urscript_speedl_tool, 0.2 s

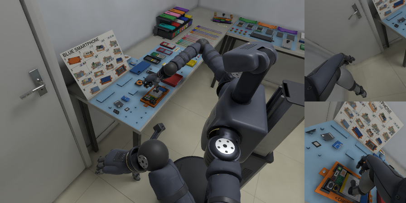R 37 748 877, -1 100 0, -84 -1 54, 25, tips 16 18 108, 16 73 108, 6 44 75, -10 41 66, -21 39 59. L -64 581 274, 0 100 0, 93 0 -37, 96, tips 15 12 123, 21 -106 124, 4 -106 125, -13 -107 122, -28 -104 102. Base. Camera 800, 5 69 72, 100 -7 0

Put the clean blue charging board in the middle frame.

speedl(in_tool([0.079, 0.088, 0.001, 0.00, 0.00, 0.02]), a=5) # right
rq_move(215) # right
set_thumb([0.002, 0.019, 0.001]) # right
set_index([0.005, -0.006, 0.001]) # right
set_middle([0.000, 0.000, 0.000]) # right
set_ring([0.000, 0.000, 0.000]) # right
set_little([0.000, 0.000, 0.000]) # right
speedl(in_tool([0.000, 0.000, 0.000, 0.00, 0.00, 0.00]), a=5) # left
rq_move(0) # left
set_thumb([0.000, 0.000, 0.000]) # left
set_index([0.000, 0.000, 0.000]) # left
set_middle([0.000, 0.000, 0.000]) # left
set_ring([0.000, 0.000, 0.000]) # left
set_little([0.000, 0.000, 0.000]) # left
set_base([0.000, 0.000, 0.00])
